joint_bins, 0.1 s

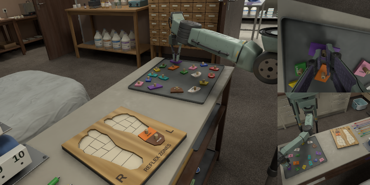R joints 17 100 98 53 77 90 14, 717 -459 47, 0 0 -100, -99 -12 0, 10. Torso joints 569. Base. Camera 313 778 503, 43 -77 -47, -89 -46 -7

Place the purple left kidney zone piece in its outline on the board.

119 132 126 140 125 129 120 0 128 128 128 128
